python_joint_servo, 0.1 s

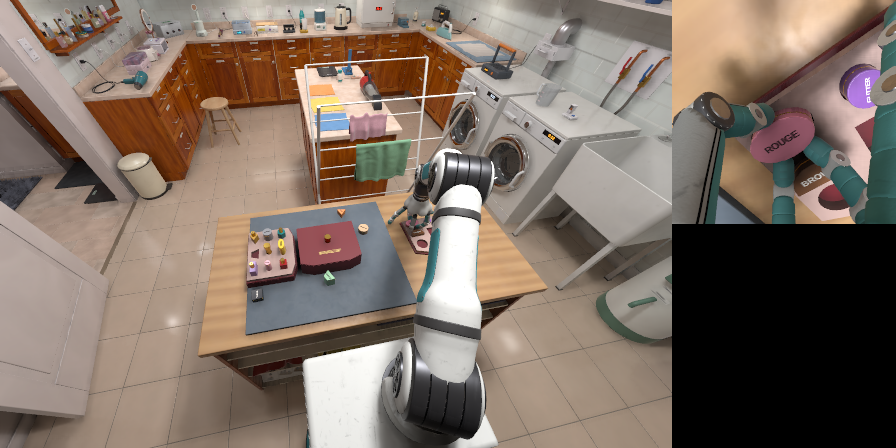R joints 25 57 74 -2 48 154, 650 -279 35, 0 -3 -100, -100 -4 0, 34, tips 0 -26 147, 100 -33 140, 14 19 147, -15 20 146, -89 -29 145. Torso joints 756. Base. Camera 20 170 839, 64 -12 -76, -19 -98 0
arm.servo_j([0.432, 0.990, 1.298, -0.035, 0.836, 2.688])
arm.gripper.move(0.034)
arm.move_thumb(0.000, -0.026, 0.147)
arm.move_index(0.100, -0.033, 0.140)
arm.move_middle(0.014, 0.019, 0.147)
arm.move_ring(-0.015, 0.020, 0.146)
arm.move_little(-0.089, -0.029, 0.145)
torso.move(0.756)
base.move(0.000, 0.000, 0.000)

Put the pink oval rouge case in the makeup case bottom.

arm.gripper.move(0.035)
arm.move_thumb(0.000, -0.025, 0.146)
arm.move_middle(0.015, 0.020, 0.147)
arm.move_ring(-0.016, 0.021, 0.146)
